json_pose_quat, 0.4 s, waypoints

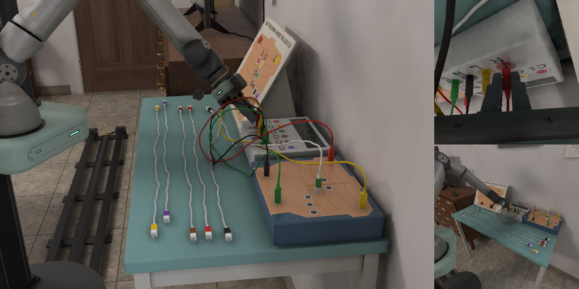R 620 278 89, 69 6 -73, -9 100 0, 11. Base. Camera 1130 -918 567, -42 82 -39, 89 45 -3
{"arm": {"position": [0.620, 0.278, 0.089], "rotation": [0.370, -0.042, 0.928, 0.017], "gripper": 0.011}, "base": [0.000, 0.000, 0.000]}

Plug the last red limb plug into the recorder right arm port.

{"arm": {"position": [0.620, 0.279, 0.071], "rotation": [0.365, -0.043, 0.930, 0.016], "gripper": 0.000}, "base": [0.000, 0.000, 0.001]}
